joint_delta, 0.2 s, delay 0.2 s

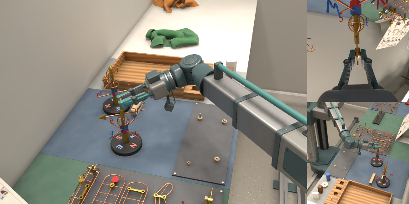R joints 48 85 126 126 75 -78 -92, 715 -408 177, 82 51 -27, -53 85 0, 16. Torso joints 618. Base. Camera 365 333 784, 26 -75 -61, -96 -29 -5

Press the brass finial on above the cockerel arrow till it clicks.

R498498501501497501500484 B500500500
